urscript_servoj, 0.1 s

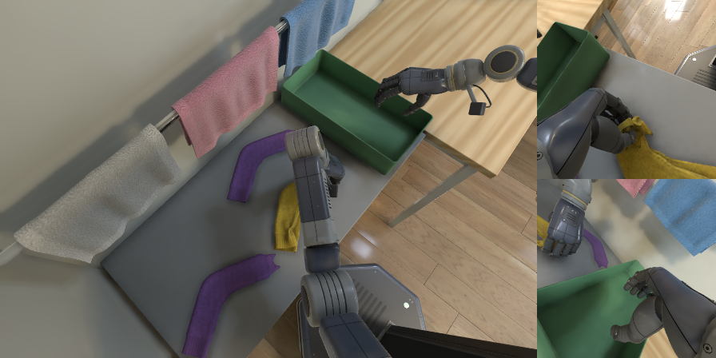R joints 107 83 -105 102 122 -37 -55, 408 -395 134, 23 12 -97, 85 45 26, 64, tips 15 7 124, 21 86 125, 4 86 125, -13 87 122, -27 89 109. L joints -34 46 -8 54 28 -97 -70, 424 -132 23, 5 26 -96, 42 87 26, 16, tips 15 -33 124, 21 -64 125, 4 -65 124, -12 -62 122, -27 -64 109. Torso joints 560. Camera 315 171 775, 28 -28 -92, -74 -67 -3
servoj([1.8624, 1.4484, -1.8280, 1.7838, 2.1208, -0.6465, -0.9672]) # right
rq_move(85) # right
set_thumb([0.015, 0.007, 0.124]) # right
set_index([0.021, 0.086, 0.125]) # right
set_middle([0.004, 0.086, 0.125]) # right
set_ring([-0.013, 0.087, 0.122]) # right
set_little([-0.027, 0.089, 0.109]) # right
servoj([-0.5923, 0.8106, -0.1334, 0.9432, 0.4864, -1.6914, -1.2295]) # left
rq_move(213) # left
set_thumb([0.015, -0.033, 0.124]) # left
set_index([0.021, -0.064, 0.125]) # left
set_middle([0.004, -0.065, 0.124]) # left
set_ring([-0.012, -0.062, 0.122]) # left
set_little([-0.027, -0.064, 0.109]) # left
set_torso([0.560])

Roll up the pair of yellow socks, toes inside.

set_middle([0.004, 0.085, 0.125]) # right
servoj([-0.5713, 0.7965, -0.0989, 0.9518, 0.5361, -1.6901, -1.2691]) # left
rq_move(255) # left
set_thumb([0.016, -0.044, 0.121]) # left
set_index([0.021, -0.058, 0.123]) # left
set_middle([0.004, -0.062, 0.124]) # left
set_ring([-0.012, -0.060, 0.122]) # left
set_little([-0.027, -0.062, 0.109]) # left
